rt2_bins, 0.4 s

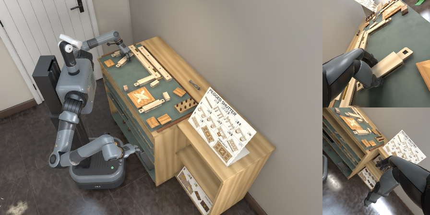R 373 -449 1005, 1 -1 -100, 70 72 0, 96, tips 17 -13 122, 29 106 123, 6 107 125, -18 107 121. L 290 590 864, 2 -2 -100, -80 59 -3, 35, tips 17 -20 123, 26 -72 125, 6 -72 125, -14 -43 56. Base. Camera 534 -1190 2294, 2 65 -76, 100 -4 0

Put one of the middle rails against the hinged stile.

0 128 128 128 128 128 128 0 128 128 128 128 128 128 128 128 128 128 128 128 127 126 126 129 127 79 200 127 129 128 128 128 128 128 128 128 128 128 128 128 128 128
